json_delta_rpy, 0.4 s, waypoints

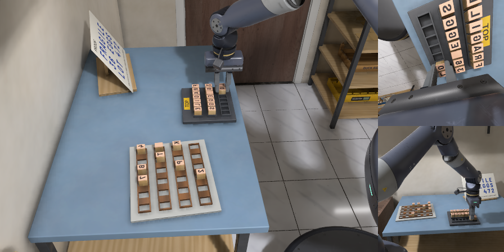R 577 -261 42, -1 0 -100, 95 32 -1, 21. Camera 406 643 698, 22 -71 -67, -96 -29 -1

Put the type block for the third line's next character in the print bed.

{"arm": {"position": {"x": 0.4, "y": 0.0, "z": -0.2}, "rotation": {"roll": 0.0, "pitch": -0.2, "yaw": 0.8}, "grip": 0.28}}
